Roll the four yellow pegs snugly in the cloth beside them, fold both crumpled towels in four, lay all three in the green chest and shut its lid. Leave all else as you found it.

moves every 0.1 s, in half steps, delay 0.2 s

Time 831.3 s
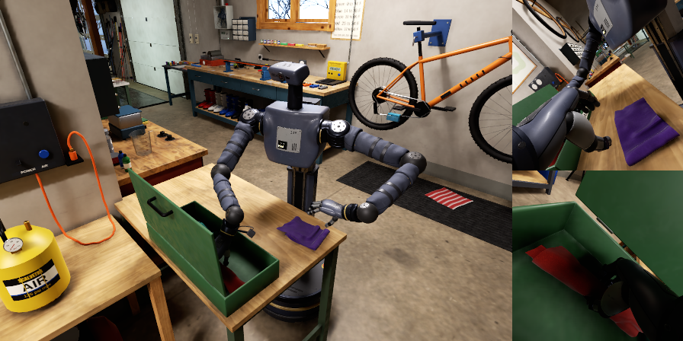C528 R463721467497600496437494423029t516525624i521570625m504569625r487566622l473566609e458668567 L566688505462586533565551443064t515493624i521414625m504414625r488413622l472411609e655635519

R491502491
R491502491498500502500
R491502493
R491502493
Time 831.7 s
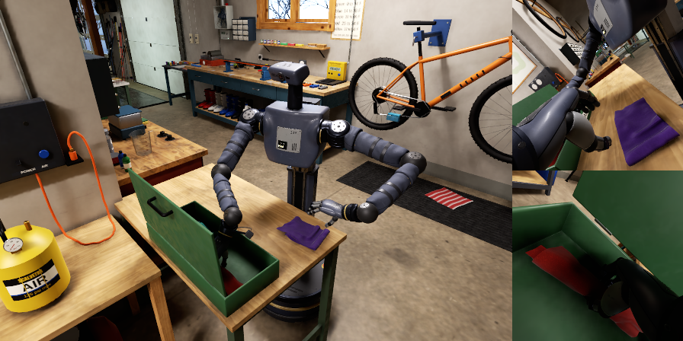C528 R462721466496600495437494423029t516525624i521570625m504569625r487566622l473566609e459667566 L566688505462586533565551443064t515493624i521414625m504414625r488413622l472411609e655635519

R491502493
R491502491
R491502493
R493502495
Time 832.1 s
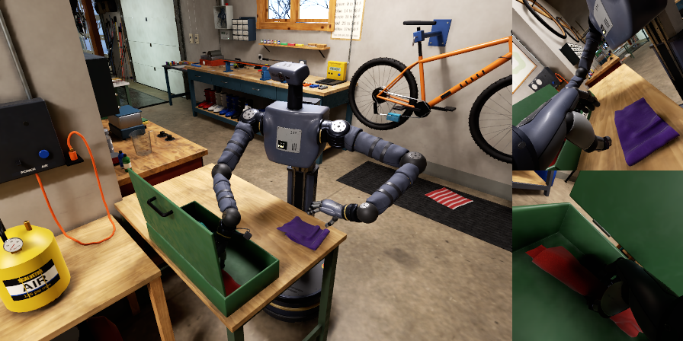C528 R460721464496600495437493423029t516525624i521570625m504569625r487566622l473566609e459666565 L566688505462586533565551443064t515493624i521414625m504414625r488413622l472411609e655635519

hold
hold
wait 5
R498502500498502500500
Rt500511498i500494499m500499500r501501500l500503500
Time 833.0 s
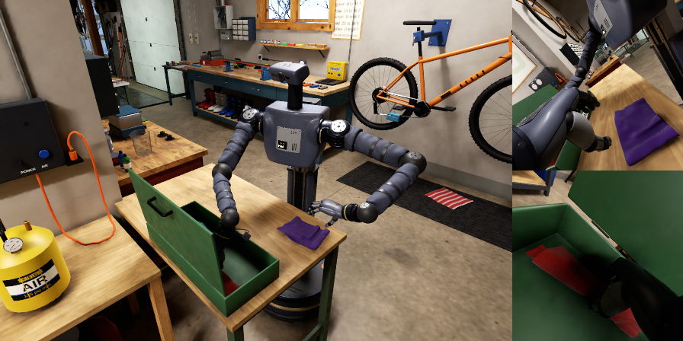C528 R459721463496600495437493423029t516525624i521570625m504569625r487566622l473566609e460666564 L566688505462586533565551443064t515493624i521414625m504414625r488413622l472411609e655635519

R500502502t499499500i500502500m500505501r501507500l500510500
R500500502t499496500i500503500
R500498502t499487500i500510500m501512500r500511500l500513500
R502496502t499492500i500504500m500503500r500503500l500503500
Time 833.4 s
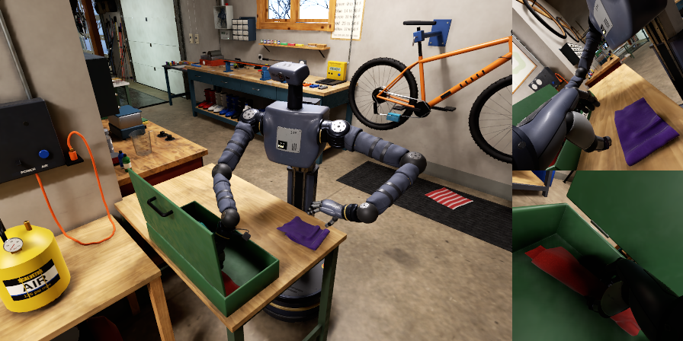C528 R459721464495600494436493423036t516522624i521573626m504573625r488573622l473575610e459666565 L566688505462586533565551443064t515493624i521414625m504414625r488413622l472411609e655635519

Rt499490500i500509500m500508500r500509499l500509500
R502498502t500498500i500502500m500502500r500504499l500503499
R500494502t500494500i500506500m500507500r500508500l500507499
R500488502
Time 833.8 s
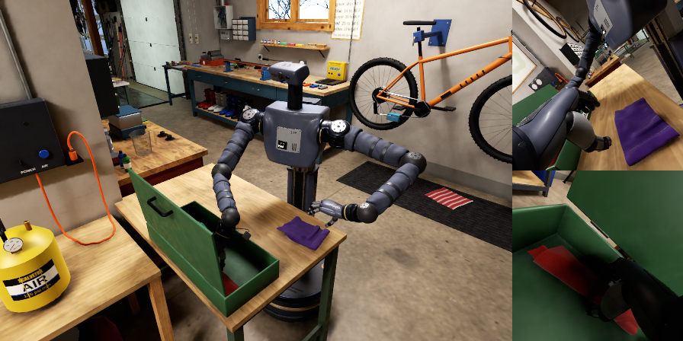C528 R459721464495600494436493423053t515513624i521581626m504580625r488581621l472583610e459666565 L566688505462586533565551443064t515493624i521414625m504414625r488413622l472411609e655635519

R500480500l500502500
R502474500l500501500
R500468500
R500462502
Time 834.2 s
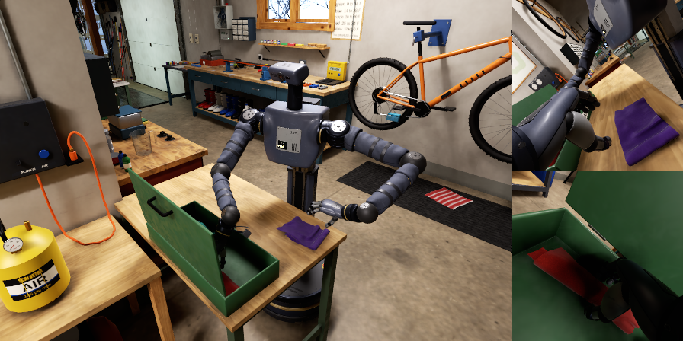C528 R460716464496600494436493423061t515509624i521584626m504585625r488585622l472587609e458665565 L566688505462586533565551443064t515493624i521414625m504414625r488413622l472411609e655635519

R502454504498500502500
R507448507e480484502
R511442511496500502500e480484502
R516440514496500504500t500502500r500499500l500499500e482486504
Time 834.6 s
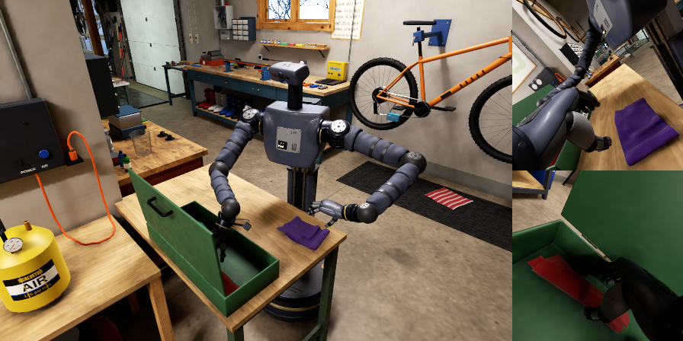C528 R461706465494600493436491423061t515509624i521584626m504585625r488585622l472587609e455663565 L565688505462586533565551443064t515493624i521414625m504414625r488413622l472411609e655635519

R522440520496500504500t500506500i500498500m500498500e484488504
R525442523t500502500r500498500l500498500
R527444527498500502500t500505500i500497500
R529448527496500502500t500499500m500498500r500498500l500498500
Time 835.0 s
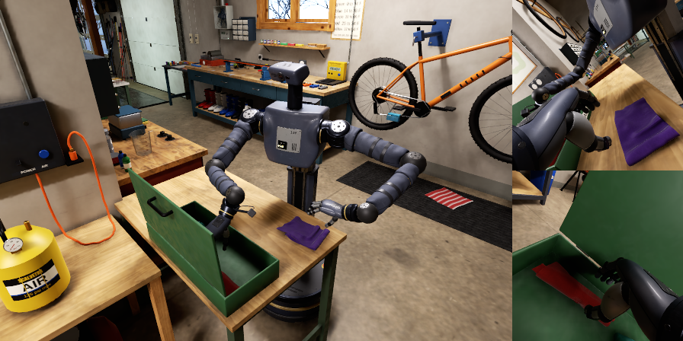C528 R464695469492599490436487424056t515512624i521583626m504583625r488584622l472586609e451660566 L566688505462586533565551443064t515493624i521414625m504414625r488413622l472411609e655635519

R527458525t500504500
R523468522t500499500
R513484513
hold
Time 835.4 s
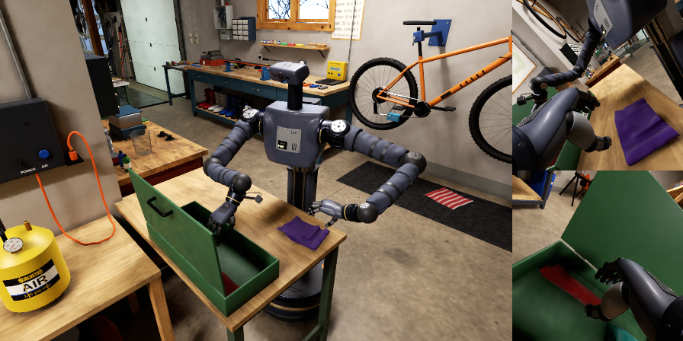C528 R471685475491599488437485424053t515514624i521581626m504582625r488582622l473584609e449659567 L566688505462586533565551443064t515493624i521414625m504414625r488413622l472411609e655635519

hold
hold
R502502500t500501500r500499500l500499500
R504506500498502502500t500503500i500496500m500496500r500496500l500496500
R506516497496504504500t500504500i500498500m500499500
